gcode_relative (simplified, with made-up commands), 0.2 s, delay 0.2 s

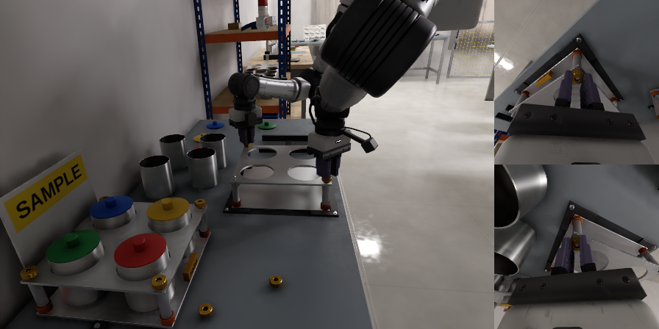R 445 -64 111, 0 0 -100, -89 -46 0, 13. L 243 204 115, 0 0 -100, 84 55 0, 17. Base. Camera 421 908 471, 3 -91 -42, -100 0 -5

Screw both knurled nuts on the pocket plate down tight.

T1 G91 G1 X-0.4 Y-0.3 Z0.0 A0.0 B0.0 C-2.5 S12.0
